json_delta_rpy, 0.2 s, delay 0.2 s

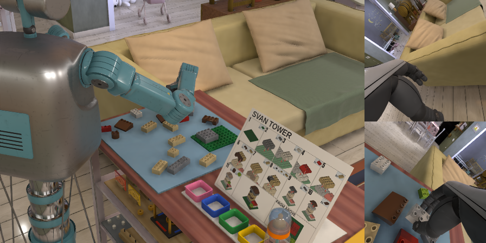R 570 -317 863, 1 -1 -100, 81 59 0, 26, tips 15 25 124, 21 66 125, 4 66 125. L 625 161 947, 0 0 -100, -100 0 0, 73, tips 15 -3 124, 21 -91 125, 4 -91 125. Base. Camera -1199 -839 1852, 83 23 -50, 27 -96 1

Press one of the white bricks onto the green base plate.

{"right": {"position": {"x": -15.1, "y": -40.9, "z": -0.2}, "rotation": {"roll": 0.0, "pitch": 0.1, "yaw": 3.1}, "grip": 0.11}}
